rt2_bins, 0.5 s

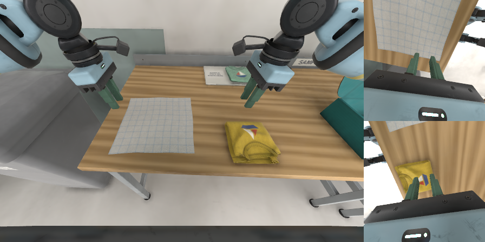R 517 -200 158, 0 10 -100, 100 0 0, 28. L 514 201 156, -1 -12 -99, -100 -1 1, 28. Base. Head 0 50. Camera 220 0 409, 64 0 -77, 0 -100 0

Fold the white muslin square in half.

0 128 128 128 128 128 128 190 128 128 128 128 128 128 190 139 181 128 128 128
